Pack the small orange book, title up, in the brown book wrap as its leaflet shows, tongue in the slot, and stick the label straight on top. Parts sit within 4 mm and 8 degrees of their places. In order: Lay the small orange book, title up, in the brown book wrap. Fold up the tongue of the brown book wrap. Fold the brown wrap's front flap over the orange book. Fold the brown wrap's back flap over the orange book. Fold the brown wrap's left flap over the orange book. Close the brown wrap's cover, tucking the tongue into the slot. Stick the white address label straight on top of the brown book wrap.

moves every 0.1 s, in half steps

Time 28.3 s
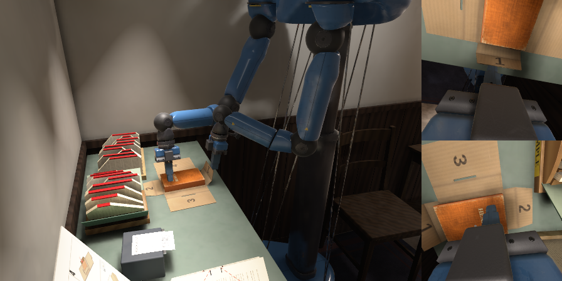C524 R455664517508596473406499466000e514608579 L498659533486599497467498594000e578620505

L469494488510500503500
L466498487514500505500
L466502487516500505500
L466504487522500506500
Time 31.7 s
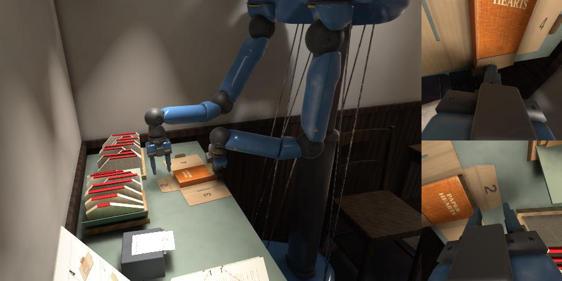C524 R444661530505600498406504466050e507604576 L499664539493585552472448581000e583620503

R488520514508500501500 L485514496
R490522507 L493518500
R494522502 L497520502
R497518502
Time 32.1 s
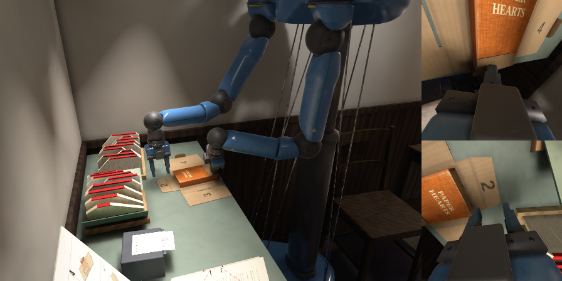C524 R443665532504600502406505466050e506603576 L498664538493585552472448581000e581620503

R497512502 L500518503
R496508501
hold
hold
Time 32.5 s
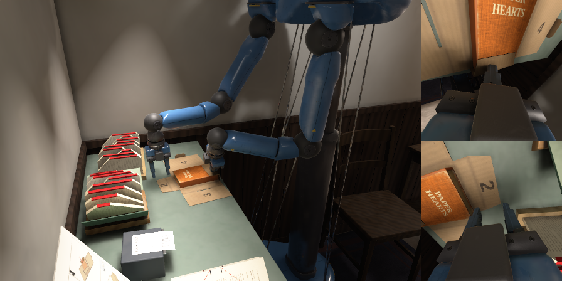C524 R443666532504600501406504466050e506603576 L498664538493585552472448581000e581620503

hold
hold
R502514486502492499500
R506524474502486496500
R503526480
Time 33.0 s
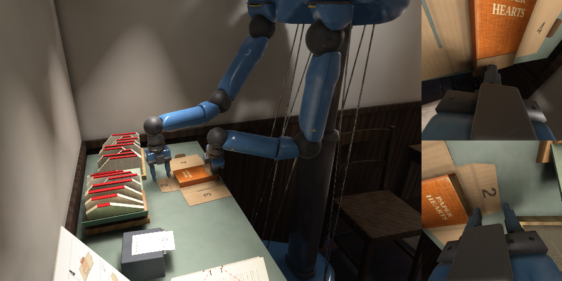C524 R444669528506600503408506461050e505601573 L498664538493585552472448581000e581620503

R501524494
R501520502500500500500
R504516505
R505510504
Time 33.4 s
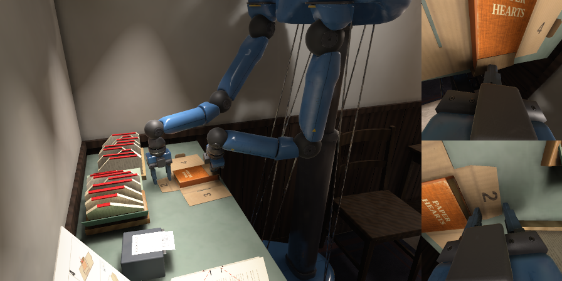C524 R445672528505600502408506461050e505601573 L497664538493585552472448581000e581620503

R508508504
R506504505
R502500503
R502494503
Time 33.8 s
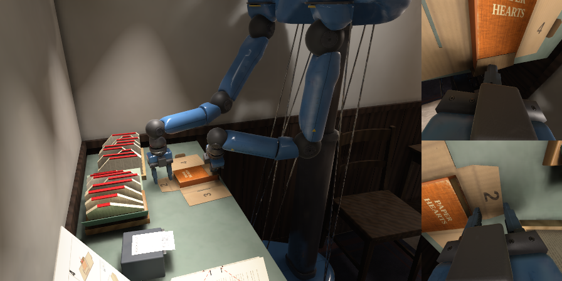C524 R445671529505600502408505461050e506602574 L497664538493585552472448581000e581620503

R502492503
R497498500
R492506499
R492512499
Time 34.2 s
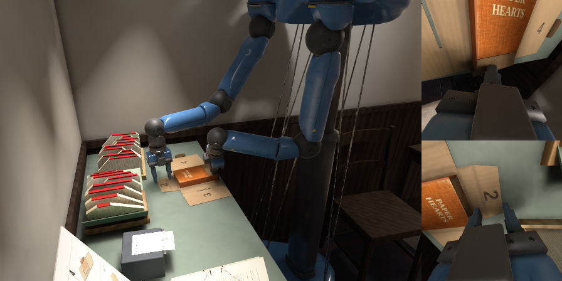C524 R445670529506600503408506461050e505602573 L497664538493585552472448581000e581620503

R496516501
R502514503
R507508503
R508500504
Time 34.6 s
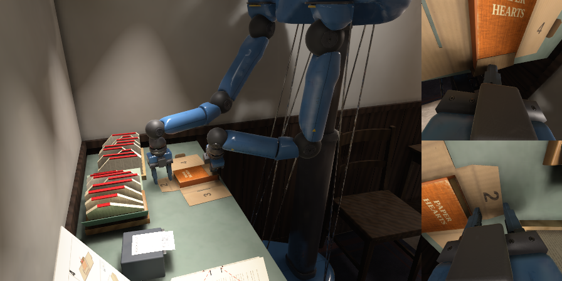C524 R445672529505600503408506461050e506602574 L497664538493585552472448581000e581620503

R505494504
R505488504
R508486504502500496500
R511484505503500493500
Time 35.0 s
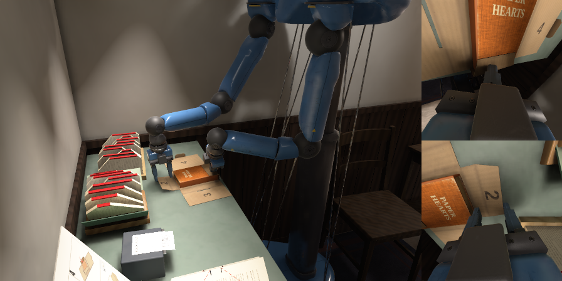C524 R446668529506600503408506461051e507603574 L497664538493585552472448581000e581620503

R512484506503500493500
R515484507503500493500
R516484508503500493500
R520484510501500492500
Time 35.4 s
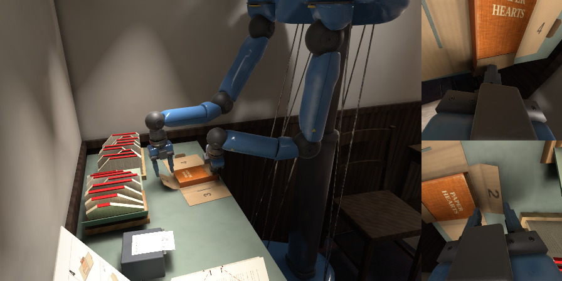C524 R448663530508600504408509461051e507603574 L497664538493585552472448581000e581620503

R523484511500500490500
R527486513499500488500
R527488513497500492500
R525494514494500499500
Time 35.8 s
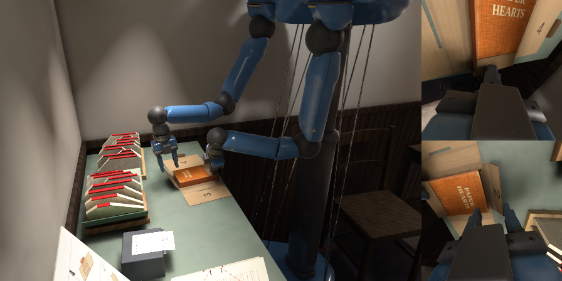C524 R453659532513599502409513461050e510605577 L497664538493585552472448581000e581620503

R526498516492500506500
R527500517490502507500
R525502517490502507500
R514502509495500506500
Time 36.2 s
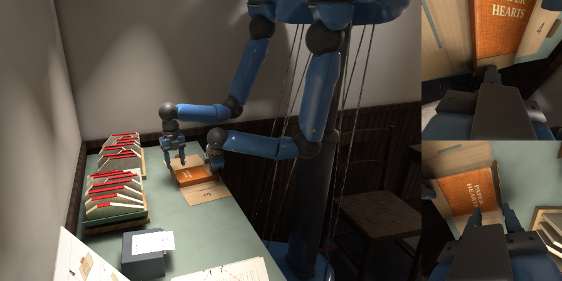C524 R459658535508600495408505461050e519612584 L497664538493585552472448581000e581620503

hold
R497504500
hold
hold
hold
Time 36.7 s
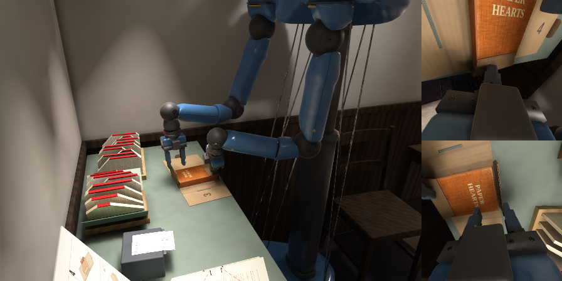C524 R459658536506600495408504460050e520612584 L497664538493585552472448581000e581620503

R507504507499500498540
R515506511497500500540
R519506513496500501540
R519506513494500499540
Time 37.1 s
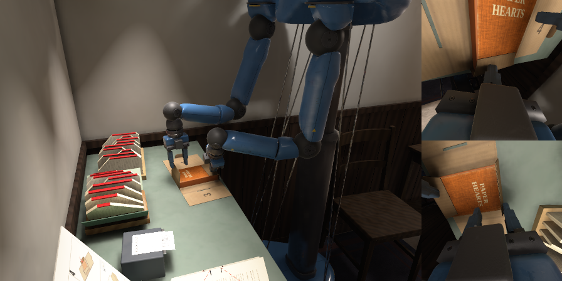C524 R462658537506600493408503460050e523614587 L497664538493585552472448581000e581620503

R519506513496500498540
R519506513497500500534
R518506512496500501500
R518506512
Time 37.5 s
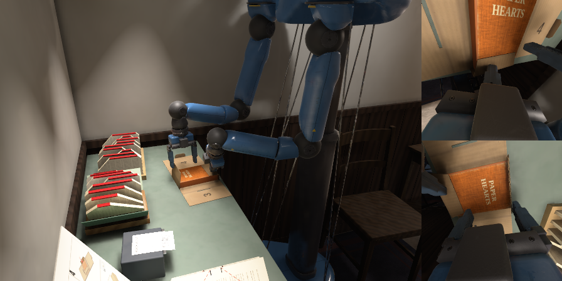C524 R467659540506599489408501460090e528616591 L497664538493585552472448581000e581620503

R519506513497500500500
R521510512496500498500
R520514510
R517518510
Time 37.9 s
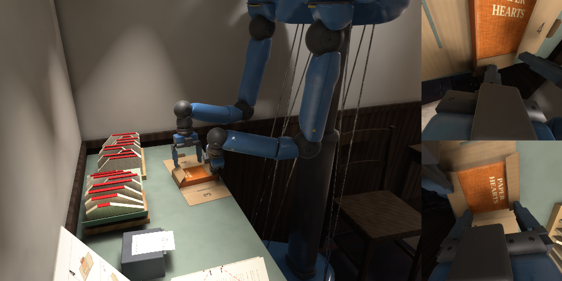C524 R471660543506599487408500460094e533618594 L497664538493585552472448581000e581620503

R513522508
R509522506
R505522504500500500500
R502522503
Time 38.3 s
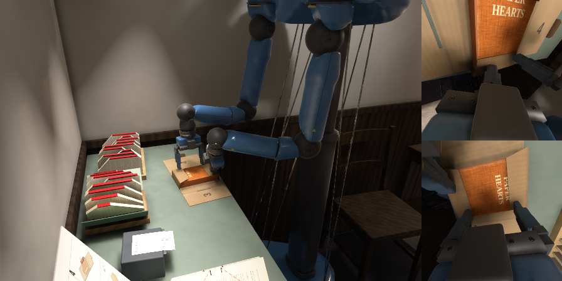C524 R473663544506599487408500460094e536618596 L497664538493585552472448581000e581620503

R502522503
R501520502 L501516502
L503500490
R501518502 L501486474496498498500
